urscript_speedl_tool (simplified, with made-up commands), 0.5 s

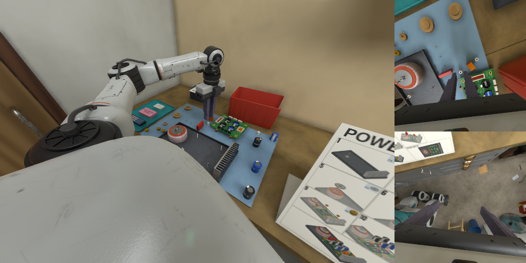R 396 223 -324, 0 100 0, 54 0 -84, 128. L 56 376 530, 0 100 0, 77 0 64, 22. Base. Head 58 42. Camera 440, 0 67 74, 100 0 0

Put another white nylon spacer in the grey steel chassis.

right: speedl(in_tool([0.000, 0.000, 0.000, 0.00, 0.00, 0.00]), a=5)
right: rq_move(0)
left: speedl(in_tool([-0.001, 0.002, 0.030, 0.01, -0.01, 0.00]), a=5)
left: rq_move(212)
set_base([0.000, 0.000, 0.000])
set_head([0.00, 0.00])
